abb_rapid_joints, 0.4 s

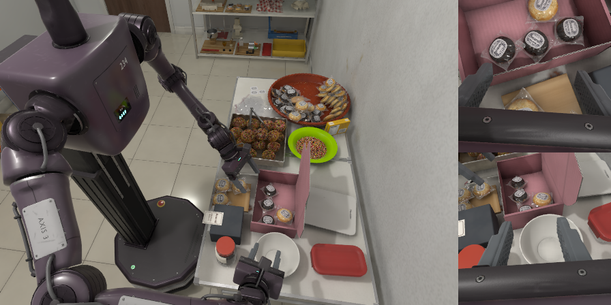R joints 50 50 -56 65 -66 35 -165, 558 -213 240, 12 85 -52, 99 -14 0, 50. L joints -2 32 -39 109 -5 -53 -143, 461 86 123, 58 -20 -79, -32 -95 0, 94. Torso joints 794. Base. Camera 539 -483 971, -17 62 -77, 97 23 -3
T_ROB_R: MoveAbsJ [49.9,50.0,-56.1,64.8,-65.9,34.9,-165.2], vmax, fine, tool0;
T_ROB_R: g_MoveTo 49.8;
T_ROB_L: MoveAbsJ [-2.2,31.6,-39.5,109.3,-4.5,-52.6,-142.8], vmax, fine, tool0;
T_ROB_L: g_MoveTo 94.0;
Set_torso [793.8];
Set_base [0.0,0.0,0.0];

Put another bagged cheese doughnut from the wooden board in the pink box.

T_ROB_R: MoveAbsJ [50.0,49.9,-56.2,64.5,-65.9,35.0,-165.3], vmax, fine, tool0;
T_ROB_L: MoveAbsJ [-13.1,43.3,-35.6,118.3,-8.4,-45.3,-141.2], vmax, fine, tool0;
T_ROB_L: g_MoveTo 97.0;
Set_base [0.1,0.1,0.0];
